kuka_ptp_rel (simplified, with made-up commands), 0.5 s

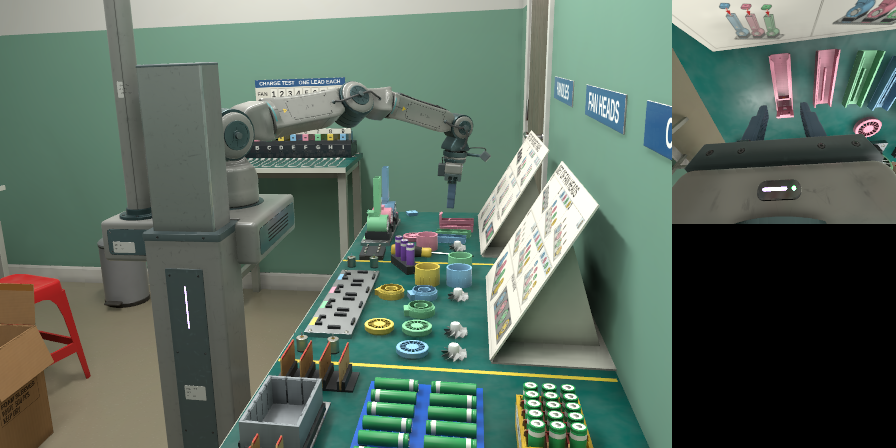R joints 37 79 -33 35 36 75 34, 557 -500 868, 0 8 -100, -100 1 1, 46. Torso joints 583. Base. Camera -1336 -549 1285, 95 20 -24, 20 -98 -4

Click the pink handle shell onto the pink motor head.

PTP_REL {A1 0.66, A2 4.22, A3 0.90, A4 -2.17, A5 0.16, A6 -2.50, A7 0.47}
